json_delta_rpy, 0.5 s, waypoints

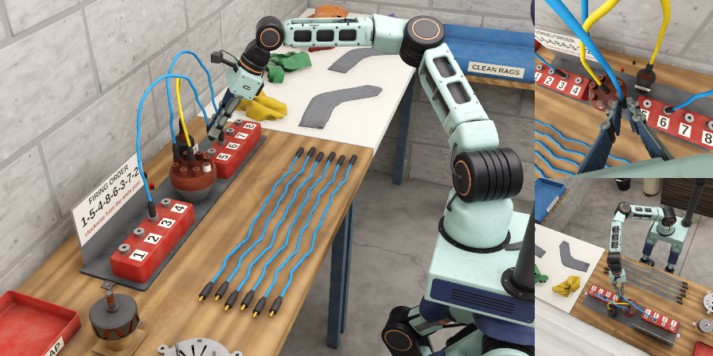R 687 -80 178, 45 24 -86, 54 -84 5, 13. Base. Camera 52 1094 924, 32 -76 -56, -93 -38 -2

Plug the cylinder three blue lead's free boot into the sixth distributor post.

{"arm": {"position": {"x": 50.6, "y": 36.3, "z": -5.2}, "rotation": {"roll": 6.9, "pitch": -6.1, "yaw": -2.9}, "grip": 0.00}}
